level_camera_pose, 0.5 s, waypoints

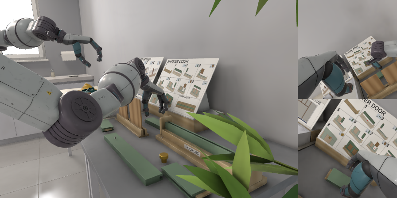R 17 270 971, 0 100 0, 85 0 52, 64, tips 21 16 153, 30 100 154, 6 100 155. L -281 6 1016, 37 90 21, -80 43 -42, 40, tips 21 -28 153, 30 -88 155, 6 -88 154. Base. Camera 342, -1 21 98, 100 4 0
R504567493500600500585500552064t500500500i500500500m500500500 L430502504537590521420543458040t500500500i500500500m500500500 B500500500

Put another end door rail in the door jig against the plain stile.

R505580492500600501586499552063
